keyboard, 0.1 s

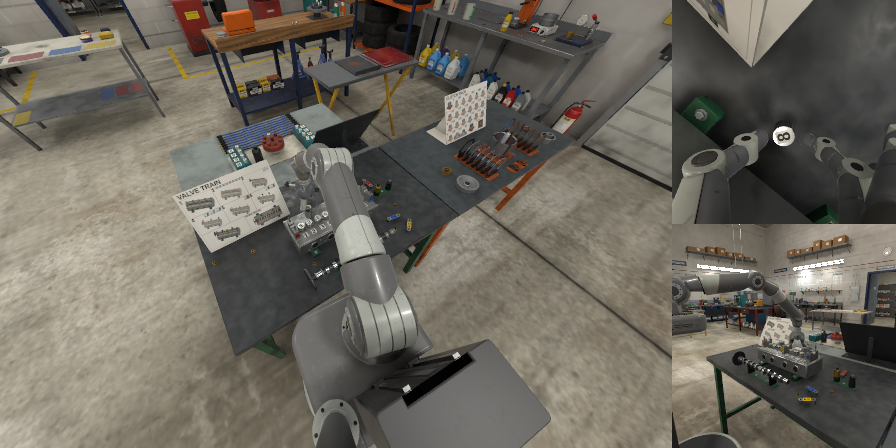R -147 918 767, 0 100 -1, 21 1 98, 42, tips 0 -34 176, 30 125 157, 0 31 178, -30 122 159. Base. Head -26 55. Camera 959, 0 82 58, 100 0 0

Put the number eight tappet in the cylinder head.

> f3
